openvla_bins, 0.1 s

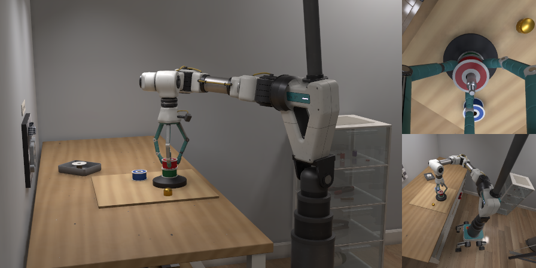R -111 102 1908, 1 98 18, -90 9 -44, 47, tips 0 -27 199, 27 16 199, -26 16 199. Base. Camera 538, -1 -98 -18

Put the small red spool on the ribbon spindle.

128 128 128 128 128 128 46 128 128 128 128 128 128 128 128 128 128 128 128
